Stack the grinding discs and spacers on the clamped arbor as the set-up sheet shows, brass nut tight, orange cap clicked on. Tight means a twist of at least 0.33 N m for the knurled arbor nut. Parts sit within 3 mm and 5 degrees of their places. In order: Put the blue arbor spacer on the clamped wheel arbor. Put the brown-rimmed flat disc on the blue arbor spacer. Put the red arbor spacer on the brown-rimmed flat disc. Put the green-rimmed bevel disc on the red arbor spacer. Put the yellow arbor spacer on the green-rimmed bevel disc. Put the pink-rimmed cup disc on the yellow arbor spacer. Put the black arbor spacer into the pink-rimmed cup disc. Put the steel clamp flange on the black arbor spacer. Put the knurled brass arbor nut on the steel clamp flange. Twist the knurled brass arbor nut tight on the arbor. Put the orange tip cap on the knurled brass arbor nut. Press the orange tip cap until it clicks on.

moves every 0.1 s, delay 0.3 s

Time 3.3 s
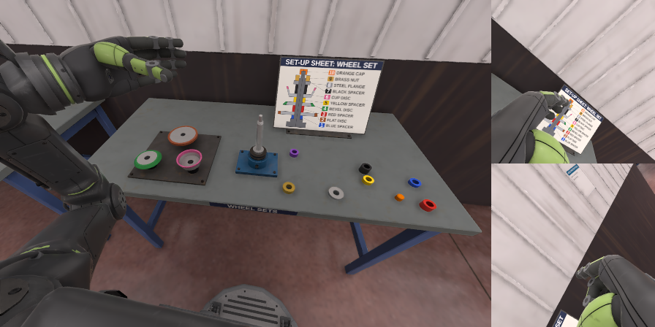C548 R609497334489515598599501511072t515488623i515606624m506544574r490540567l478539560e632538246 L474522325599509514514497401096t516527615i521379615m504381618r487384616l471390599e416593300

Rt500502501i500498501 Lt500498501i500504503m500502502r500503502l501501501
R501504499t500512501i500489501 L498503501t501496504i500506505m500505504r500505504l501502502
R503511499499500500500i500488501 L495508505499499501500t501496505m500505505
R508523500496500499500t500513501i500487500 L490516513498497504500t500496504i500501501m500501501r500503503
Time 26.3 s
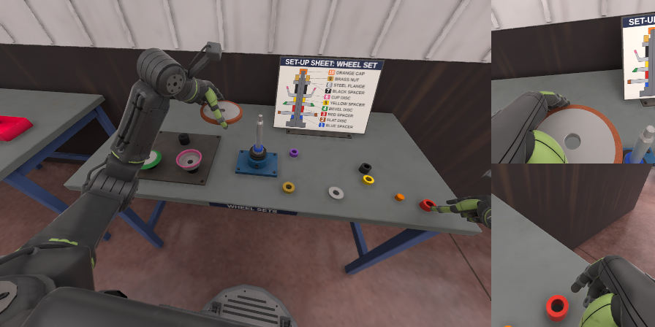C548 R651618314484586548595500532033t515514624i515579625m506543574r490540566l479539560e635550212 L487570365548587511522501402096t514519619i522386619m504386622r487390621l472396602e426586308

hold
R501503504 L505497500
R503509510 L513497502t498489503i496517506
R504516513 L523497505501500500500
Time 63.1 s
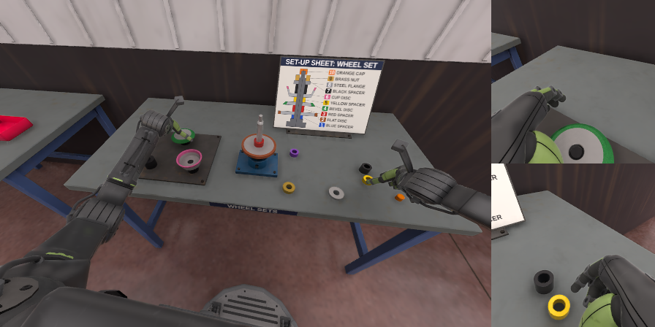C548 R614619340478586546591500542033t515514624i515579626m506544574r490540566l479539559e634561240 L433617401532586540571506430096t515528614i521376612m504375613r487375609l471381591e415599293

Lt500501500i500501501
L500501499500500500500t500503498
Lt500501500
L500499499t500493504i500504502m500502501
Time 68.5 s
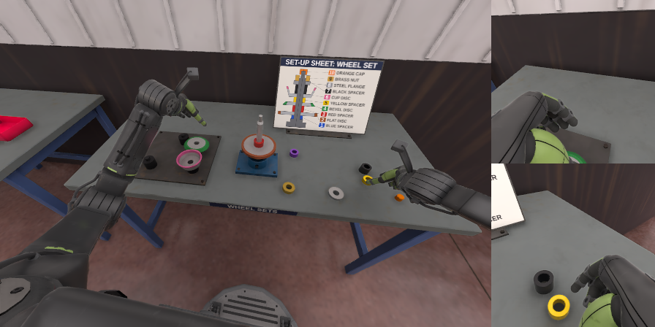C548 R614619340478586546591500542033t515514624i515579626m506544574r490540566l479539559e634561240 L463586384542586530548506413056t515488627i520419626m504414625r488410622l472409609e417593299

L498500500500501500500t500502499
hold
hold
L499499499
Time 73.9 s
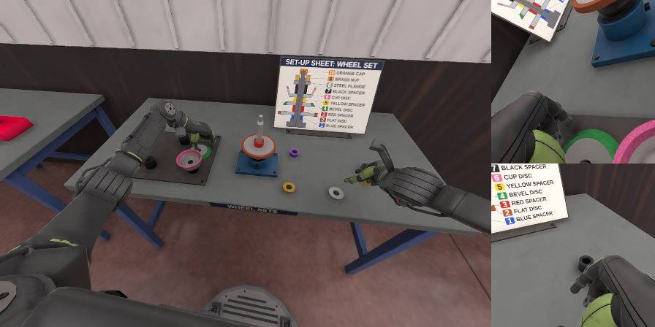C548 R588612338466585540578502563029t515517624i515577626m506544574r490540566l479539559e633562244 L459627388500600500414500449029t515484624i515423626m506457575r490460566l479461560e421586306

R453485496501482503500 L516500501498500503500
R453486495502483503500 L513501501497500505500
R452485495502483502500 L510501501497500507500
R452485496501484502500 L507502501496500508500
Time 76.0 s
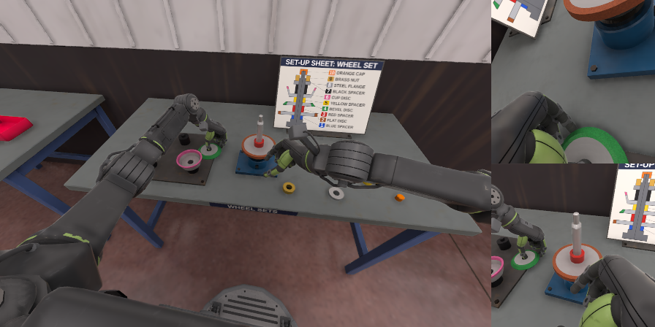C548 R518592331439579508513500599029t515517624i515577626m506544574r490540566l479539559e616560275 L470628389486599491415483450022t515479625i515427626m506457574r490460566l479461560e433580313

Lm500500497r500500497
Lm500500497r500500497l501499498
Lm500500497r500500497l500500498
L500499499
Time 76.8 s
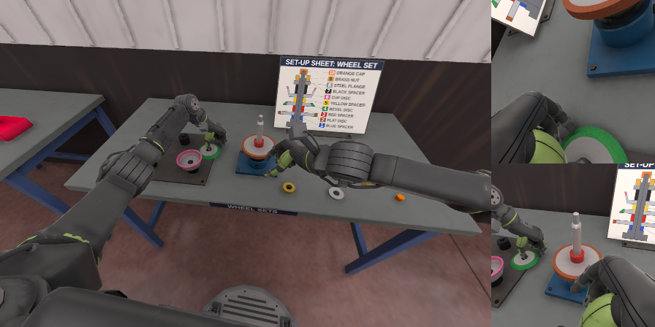C548 R518592331439579508513500599029t515517624i515577626m506544574r490540566l479539559e616560275 L469628389485599491415483450020t515478624i515429624m506457567r490460559l479461554e433580312

L500486498
L500488498
L500492499m500499499r500498499l500499499
hold
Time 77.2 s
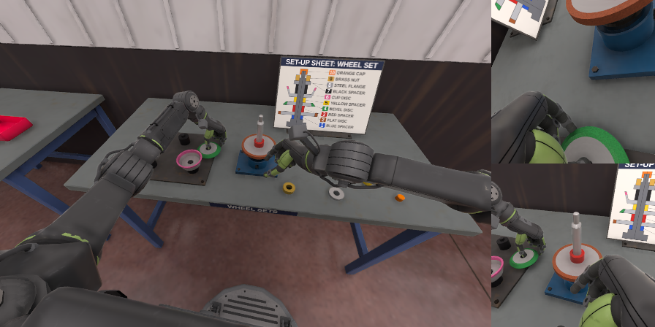C548 R518592331439579508513500599029t515517624i515577626m506544574r490540566l479539559e616560275 L469625389485598491415483450020t515478624i515429625m506456564r490459557l479460552e433579312

hold
hold
hold
hold
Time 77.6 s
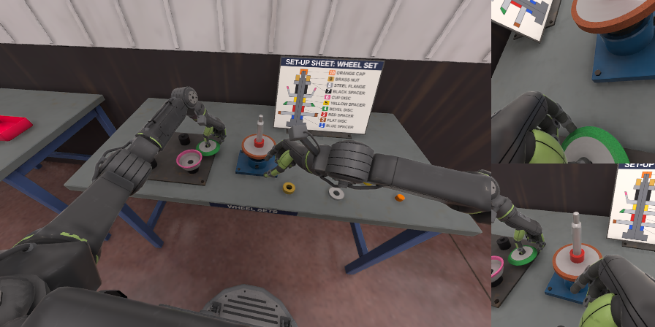C548 R518592331439579508513500599029t515517624i515577626m506544574r490540566l479539559e616560275 L469622389485599491415483450021t515478624i515429625m506455563r490457556l478459551e432579313

L501498498
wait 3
L500493499
L500488499
L501482499500498500500
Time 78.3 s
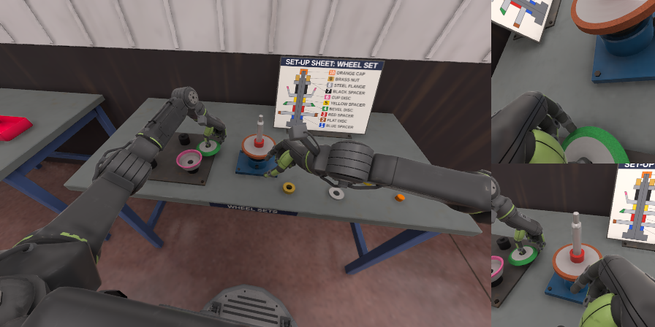C548 R518592331439579508513500599029t515517624i515577626m506544574r490540566l479539559e616560275 L469622389485599491415483450021t515478624i515429625m506455563r490457556l478459551e432579313

L500479497500496500500t500490498i501509498
L496475494500493500500t500494499i501506499
L494478492500492500500t498510504i498491504m500502512r500503510l501502509
L496489494500495500500t499514504i498487504m500502511l501502508
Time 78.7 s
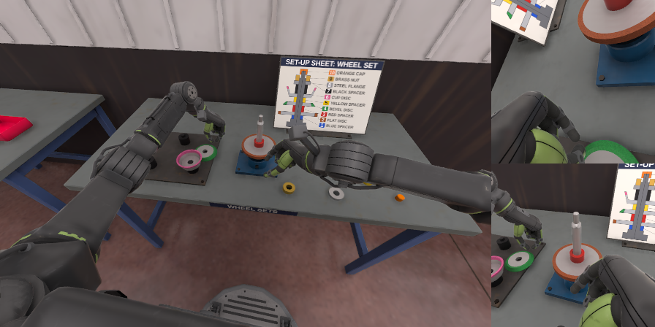C548 R518592331439579508513500599029t515517624i515577626m506544574r490540566l479539559e616560275 L470617389485599491416483448000t517462620i517444621m506455562r490457556l478459551e432577313

hold
L501499499i499495501l500500502
L500499499t500504501i500497501m500499501r500500501
L499500499501498500500t500511500i500489500
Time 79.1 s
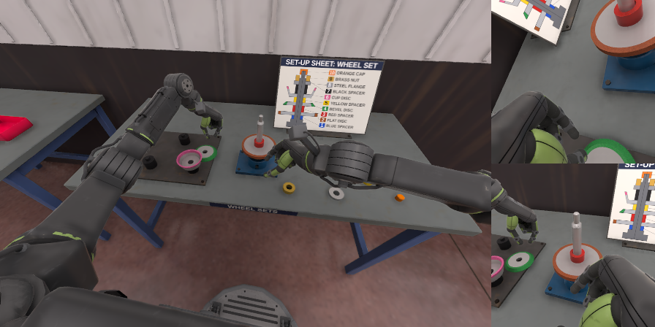C548 R518592331439579508513500599029t515517624i515577626m506544574r490540566l479539559e616560275 L468610387486599490421483441008t515470624i516436625m506457572r490460565l479461558e428577312

L497501499501496500500m500500501
L495502500501492499500
L494503501502487498500
L494504501503484498500
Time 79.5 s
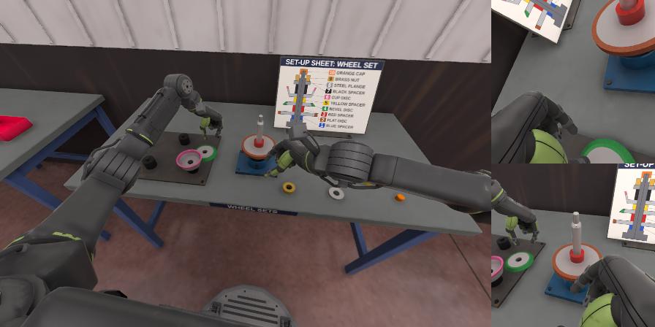C548 R518592331439579508513500599029t515517624i515577626m506544574r490540566l479539559e616561275 L467611387487599490422483439025t515481624i515425625m506456574r490460566l479461559e427577312

L493504501504483498500
L494504501504483498500
L494504501504483498500
L495504501503482498500
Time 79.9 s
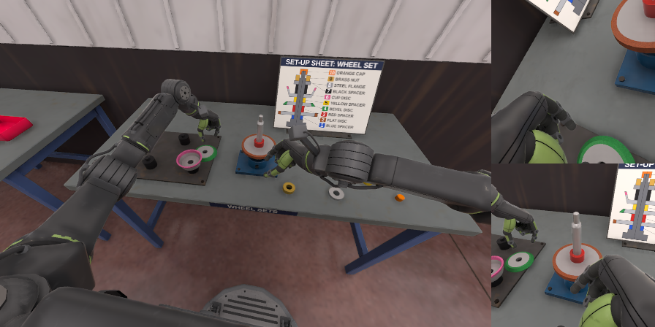C548 R518592331439579508513500599029t515517624i515577626m506544574r490540566l479539559e616560275 L465613388491599492438488423029t515484624i515423625m506457574r490460566l479461559e423582309

L495504501503482498500
L494505500503483498500
L494505500503483499500
L495505501503484499500
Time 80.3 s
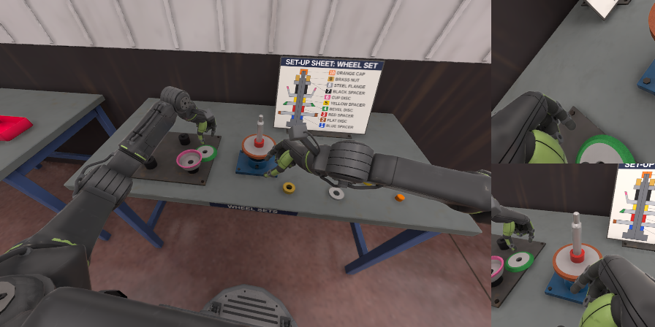C548 R518592331439579508513500599029t515517624i515577626m506544574r490540566l479539559e616560275 L463615389496600494457493410029t515484624i515423625m506457574r490460566l479461559e420585306

L497505500503486499500
L498505500502490499500
L499503500501494499500
L499501499501497500500
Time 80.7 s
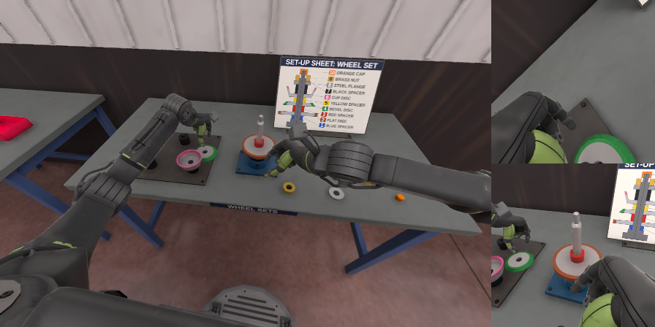C548 R518592331439579508513500599029t515517624i515577626m506544574r490540566l479539559e616560275 L460618390499600499483499401029t515484624i515423625m506457574r490460566l479461559e419589303

hold
L500499499500500500500
L500498499
L500498499
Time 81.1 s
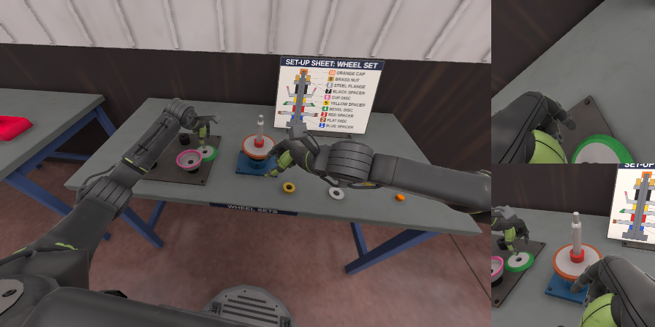C548 R518592331439579508513500599029t515517624i515577626m506544574r490540566l479539559e616560275 L460619390500600500489500401029t515484624i515423625m506457574r490460566l479461559e419590302

L500502499
L500507499
L500511499
L500512500
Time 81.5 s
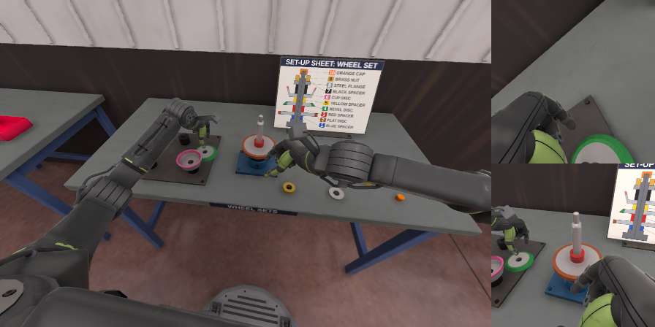C548 R518592331439579508513500599029t515517624i515577626m506544574r490540566l479539559e616561275 L460620390500600500489500401029t515484624i515423625m506457574r490460566l479461559e419591302

L500511499
L500510499
L504506499
L508501500
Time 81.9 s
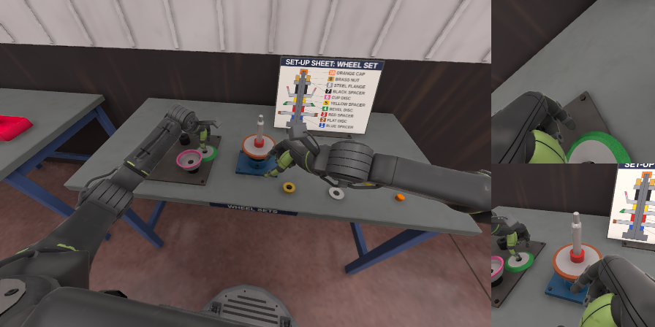C548 R518592331439579508513500599029t515517624i515577626m506544574r490540566l479539559e616561275 L460625390500600500489500401029t515484624i515423625m506457574r490460566l479461559e420593301

L512498501
L514498501
L514499500
L514499500t500500501
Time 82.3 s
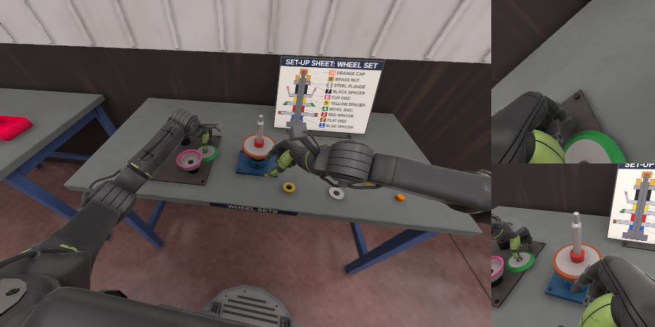C548 R518592331439579508513500599029t515517624i515577626m506544574r490540566l479539559e616561275 L462627390500600500489500401029t515484624i515423625m506457574r490460566l479461559e421593301

L514498501
L514498501
L513499501
L510499501t501500500
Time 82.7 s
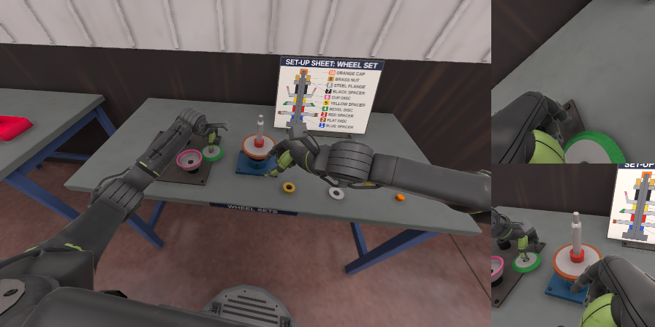C548 R518592331439579508513500599029t515517624i515577626m506544574r490540566l479539559e616560275 L468627391500600500489500401029t515484624i515423625m506457574r490460566l479461559e425593303

L507499500
hold
Lt501500499
hold
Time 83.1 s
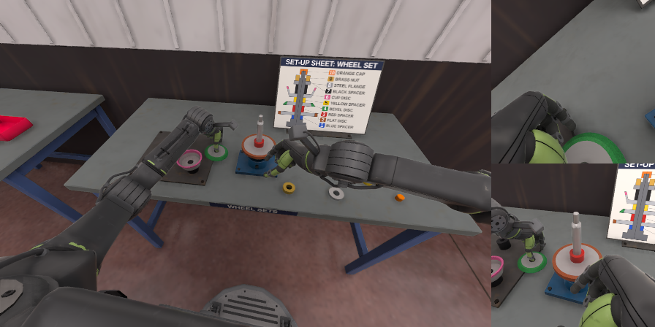C548 R518592331439579508513500599029t515517624i515577626m506544574r490540566l479539559e616560275 L473627392500600500489500401030t515484625i515423625m506457574r490460566l479461559e429593305

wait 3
L499499499
hold
hold
L500500499499500500500
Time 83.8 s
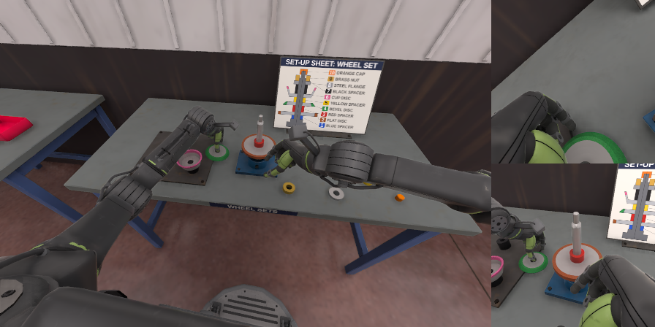C548 R518592331439579508513500599029t515517624i515577626m506544574r490540566l479539559e616560275 L473627392500600500489500401029t515484624i515423625m506457574r490460566l479461559e429593305

L500501499497500501500
L500502500495500501500
L500502500494500501500
L500501499495500500500
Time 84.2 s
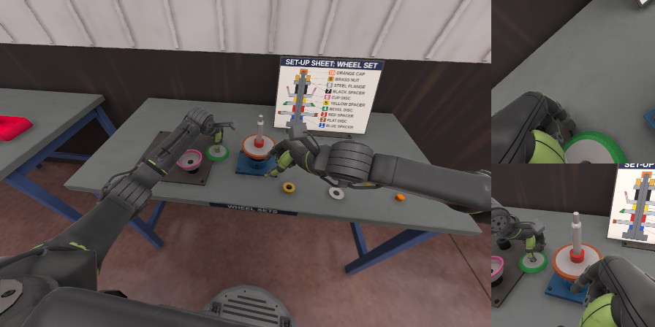C548 R518592331439579508513500599029t515517624i515577626m506544574r490540566l479539559e616560275 L473628392500600498489497401029t515484624i515423625m506457574r490460566l479461559e430593305

L500501499496500500500
hold
hold
Li499499501
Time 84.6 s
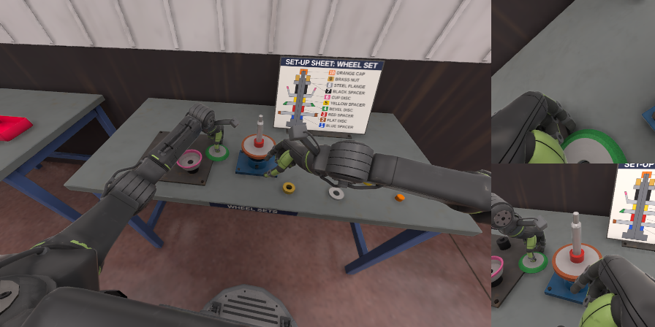C548 R518592331439579508513500599029t515517624i515577626m506544574r490540566l479539559e616560275 L473629392499600491489491401029t515484624i515423625m506457574r490460566l479461559e432591307

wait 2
L499501499501499500500
L499502499503498500500
L499503499503498500500
L498503499502498500500t500500501i500498500
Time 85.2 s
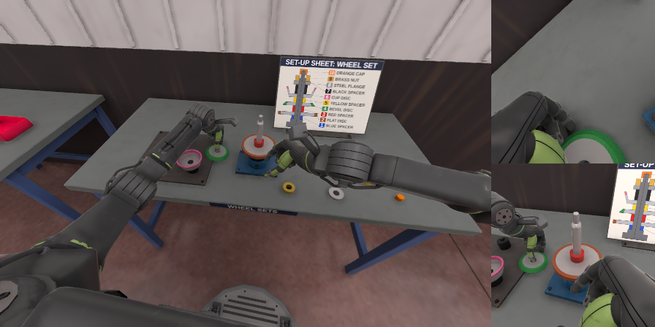C548 R518592331439579508513500599029t515517624i515577626m506544574r490540566l479539559e616561275 L473628392499599490489490401029t515484624i515423626m506457574r490460566l479461559e433590307

hold
Li500497500
hold
hold
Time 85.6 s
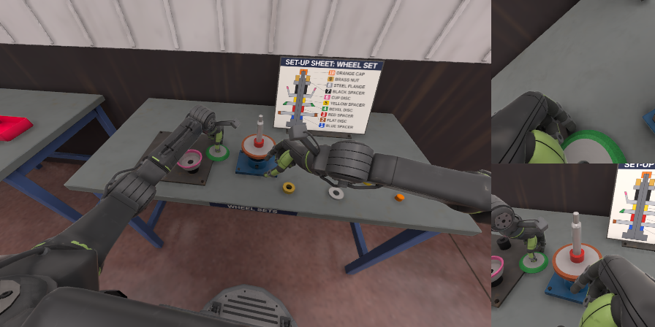C548 R518592331439579508513500599029t515517624i515577626m506544574r490540566l479539559e616561275 L473629392500600494491494401029t515484624i515424626m506457574r490460566l479461559e432592306

L498501499t500489499i500504500
L498500498
Lt500498500i500505500
Lt500501500i500502500
Lt500496499i500507499m500500499r500500499l500500499
Lt501489498i501510498m500500497r500500497l500500497
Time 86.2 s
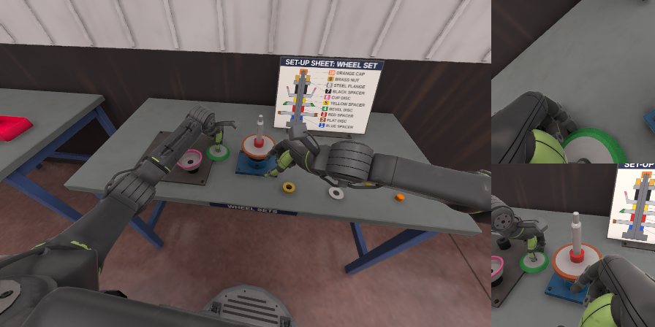C548 R518592331439579508513500599029t515517624i515577626m506544574r490540566l479539559e616561275 L473629392500600494491494401022t515478624i515425625m506457574r490460566l479461559e432592306

Lt500487497i501512497l501500497
Lm500500497r500500497
Li501512498m500500497r500500497l501499498
L500499499m500500497l501499498
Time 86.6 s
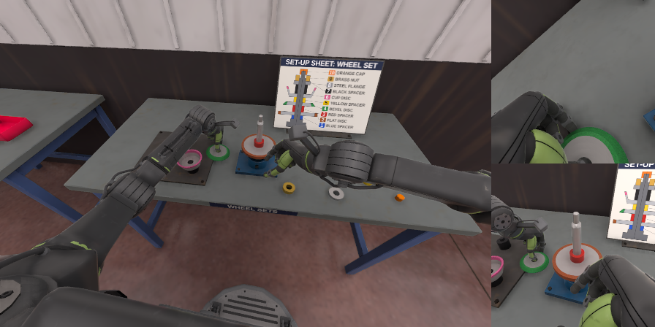C548 R518592331439579508513500599029t515517624i515577626m506544574r490540566l479539559e616561275 L473629392500600494492494401020t515477624i515427625m506457572r490460564l478461557e431592306

L500495499t501489498m500500497r500500497l500500498
L499490499m500500497r500500497l500500498
L499480499500500499500e496491504
L499472498500500498500m500500497r500499498l500499498
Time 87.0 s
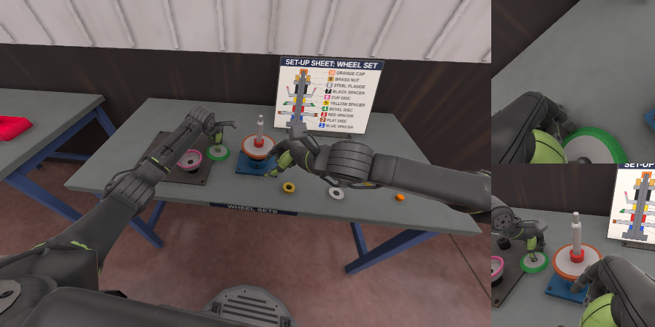C548 R518592331439579508513500599029t515517624i515577626m506544574r490540566l479539559e616561275 L473629392500600494492494401020t515477624i515427625m506457569r490460561l479460555e431592306

L497466496500500496500
L493465492499500495500
L486470485499500495500m500499498r500499499l500499499
L480477479499500495500
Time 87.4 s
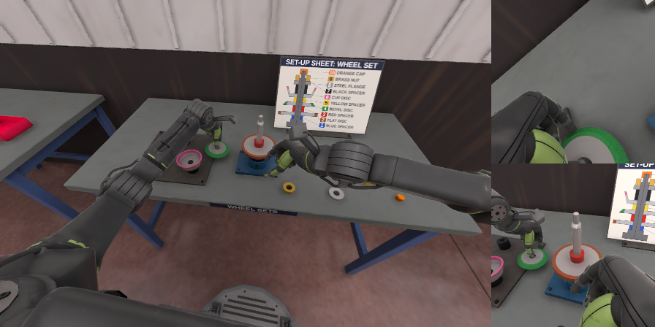C548 R518592331439579508513500599029t515517624i515577626m506544574r490540566l479539559e616561275 L472621391502600494492494401020t515477624i515428625m506456565r490460558l479460552e429589307

L476486475499500495500
L475492474499501495500m500499499r499499499
L475497473
L476500473499500499500
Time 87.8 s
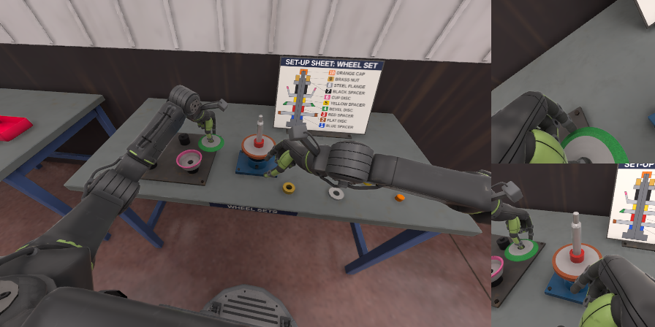C548 R518592331439579508513500599029t515517624i515577626m506544574r490540566l479539559e616561275 L467610385508599493491494401021t515477624i515428625m506456563r490459557l478459551e422588305

L478504475
L481506479
L489507486
L496507494
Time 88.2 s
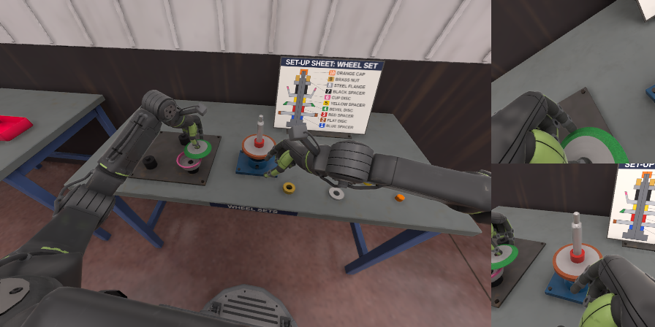C548 R518592331439579508513500599029t515517624i515577626m506544574r490540566l479539559e616561275 L457609374513599493491494401021t515477624i515428625m506455562r490458556l478458551e410591296

L500504498
Lt500488498r500499499
hold
hold
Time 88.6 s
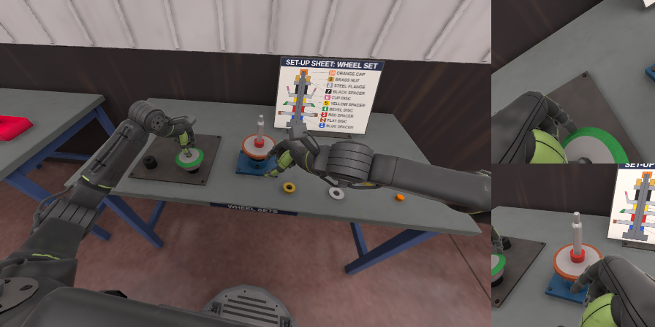C548 R518592331439579508513500599029t515517624i515577626m506544574r490540566l479539559e616561275 L451612368513599492491494401021t515477624i515428625m506455562r490458556l478458551e404593290

L500499498
L500498497
hold
R499499499 L500499498t500491498i501509498
R494500500 Lt500497500i500503500
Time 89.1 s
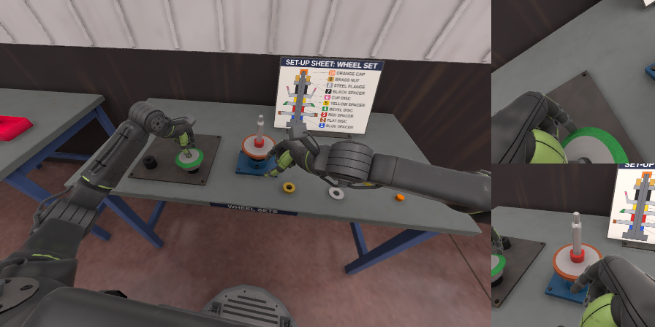C548 R518592331439579508513500599029t515517624i515577626m506544574r490540566l479539559e616561275 L451613368513599492491493401021t515477624i515428625m506455562r490457556l478458551e403593289

R487502502 Lt500501500i500499500
R475505504 Lt500503500i500497500
R464508507 Lt500505500i500495500
R457509509
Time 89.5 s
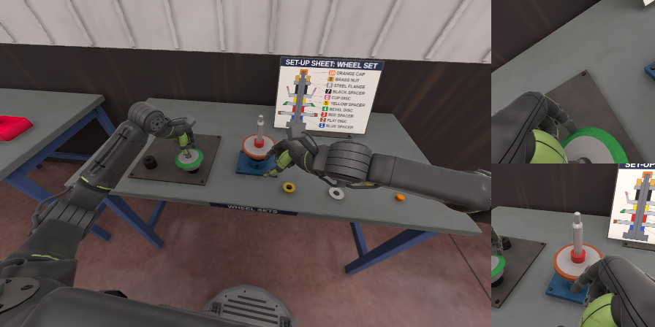C548 R517592332439579508513500599029t515517624i515577626m506544574r490540566l479539559e615561276 L451612368513599492491493401022t515478625i515427625m506455562r490457556l478458551e403593289

R454510510 Lt500504500i500499500m500501504r500501502l500501501
R453510510 L501495498t500502500m500501506r500502506l500501503
R454510511 L500490497500500499500m500500506r500500505l500501503
R455511513 L497483496500500497500m500500506r500501503
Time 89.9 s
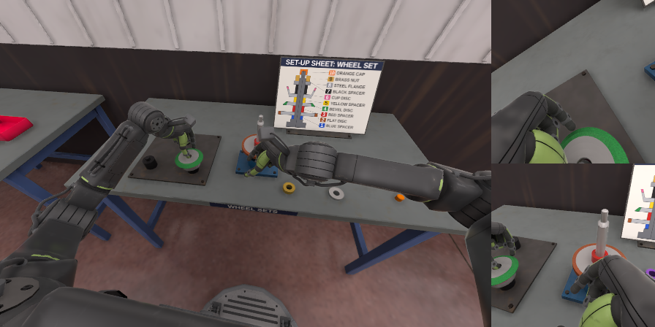C548 R503596335439579507513500599029t515517624i515577626m506544574r490540566l479539559e603565286 L451613368513599492491493401028t515482625i515423625m506455562r490457556l478458551e403593289

R456512514 L493480494500500494500m500501505r500500502l500500502
R461511516 L485482493500500489500m500501504r500500502
R469511518 L478487493500501485500r500500502
R484509519 L473493493500501483500m500500501r500500502l500500502
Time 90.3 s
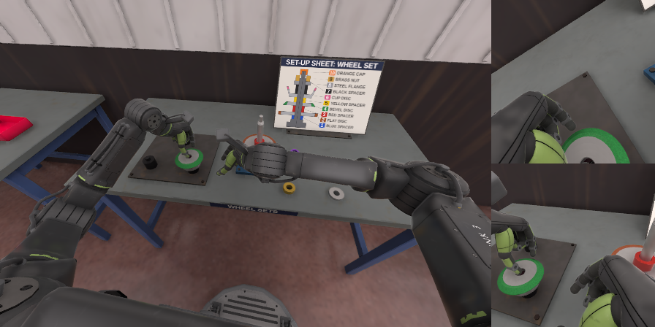C548 R482601340439579507513501599029t515517624i515577626m506544574r490540566l479539559e583569295 L450609367515599492490493401029t515484625i515423625m506455569r490458561l478460554e402592289

R499508520 L472500494500500482500m500500501r500500502
R508510522 L476509495500500482500r500500502
R510513522 L482517495500501483500l501500501
R504515516 L490522495500500486500r500501501l501500501
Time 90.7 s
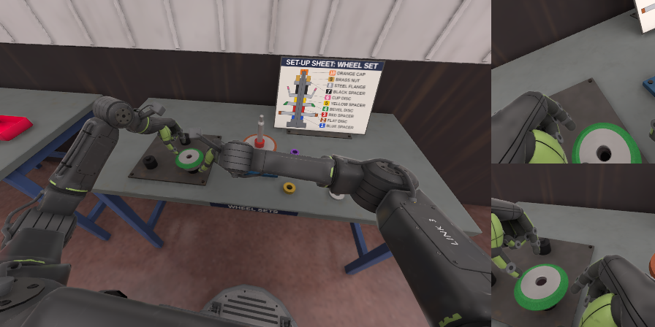C548 R469607349439579507513500599029t515517624i515577626m506544574r490540566l479539559e569571299 L441604364538592492488496401029t515484625i515423625m506457573r490459564l478460556e394592279

R497514509 L497522497500500489500r500501501
R494509504 L501517498500500494500l500501501
R495505501 L503511498
R498503500 L503505498
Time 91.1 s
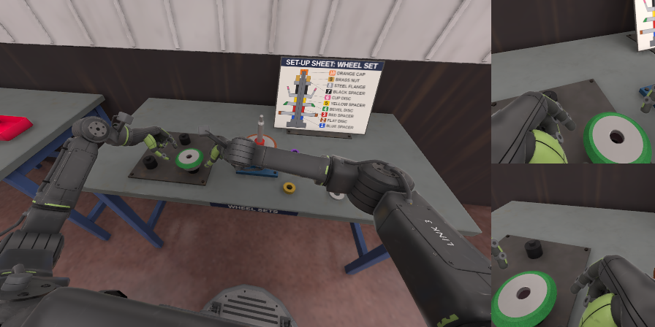C548 R471612357439579507513501599029t515517624i515577626m506544574r490540566l479539559e568573298 L435610363556582492487499401029t515484625i515423625m506457574r490459565l478460558e393597272

Ll501500501
hold
Ll501500501
hold
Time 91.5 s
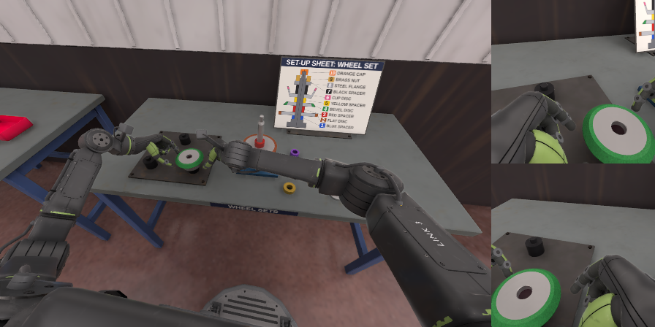C548 R469616359439579508513500599029t515517624i515577626m506544574r490540566l479539559e565574298 L435616362561579492487500401029t515484625i515423625m506457574r490460566l478461559e395600270

hold
R501498498 L502498499
hold
R502498499
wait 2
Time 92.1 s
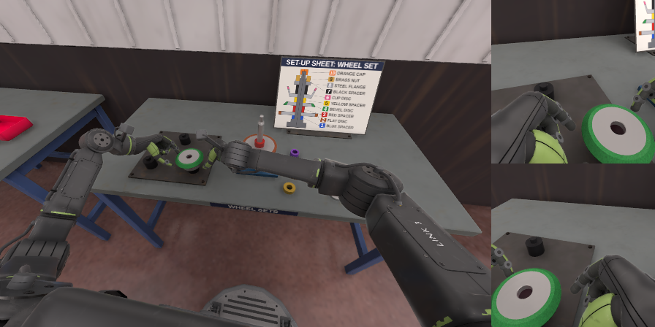C548 R469616359439579508513500599029t515517624i515577626m506544574r490540566l479539559e565574298 L436616362561579492487499401029t515484625i515423625m506457574r490460566l479461560e395600270

hold
R497499498 L503499498
R494499498 L506499498
R492499499 L507498498
R493499500 L506498498
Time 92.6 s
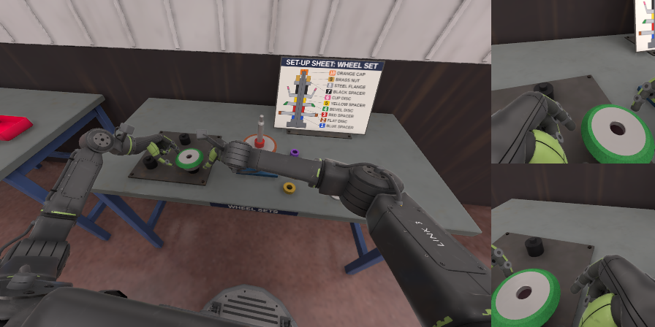C548 R469616359439579508513500599029t515517624i515577626m506544574r490540566l479539559e565574298 L436615362561579492487499401029t515484625i515423625m506457574r490460566l479461560e395600270

R494499499 L505498498
R495499499 L504499498
R497499499 L503498498
L502498499
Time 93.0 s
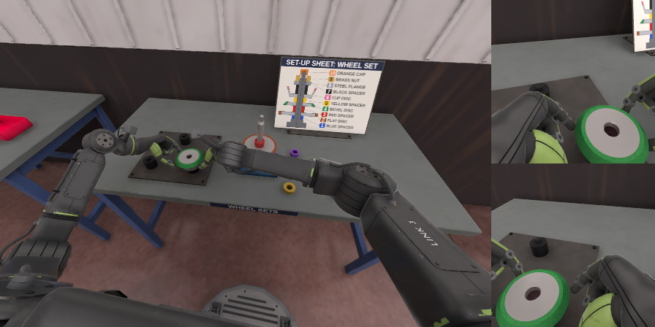C548 R465616359439579508513500599029t515517624i515577626m506544574r490540566l479539559e561574298 L439616362561579492487499401029t515484625i515423625m506457574r490460566l479461560e396600270

hold
R500497499 L501497499
R500496499 L501496499
R500495499 L501495499
R501493498 L501493499
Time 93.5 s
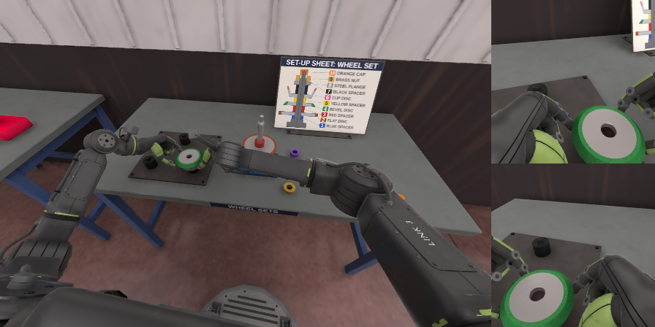C548 R464616359439579508513500599029t515517624i515577626m506544574r490540566l479539559e560574298 L439615362561579492487499401029t515484625i515423625m506457574r490460566l479461560e396601270

R501492498 L501492498i501500500
R501493499 L501492498
R501493499 L501493499t501499499
R500493499t501500500 L501494499
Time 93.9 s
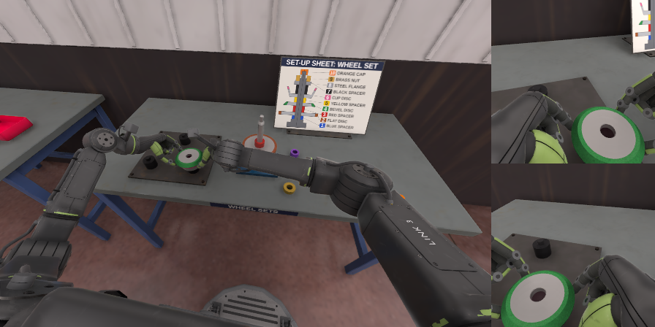C548 R464614359439579508513500599029t514517624i515578626m506544574r490540566l479539559e560574299 L439614362561579492487499401029t514484625i515423625m506457574r490460566l479461560e396600270

R501495499 L501495499
R501497499 Lt501500500
Ri500499499 L501497499
Rt502500500
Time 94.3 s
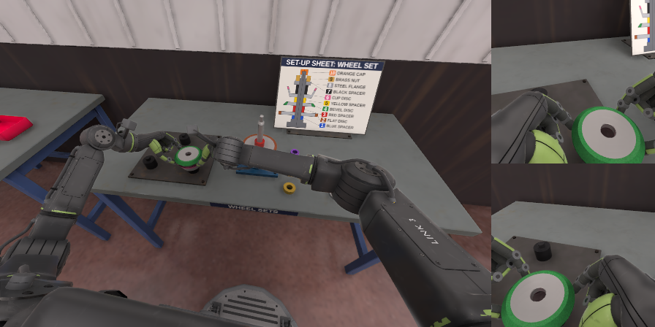C548 R464612359439579508513500599029t514516624i515578626m506544574r490540566l479539559e561572299 L439612361561579492487499401029t515484624i515423625m506457574r490460566l479461560e395599271

hold
R500498498
R500496498 L501496499t501499501
R500494499 L501494499i499500500
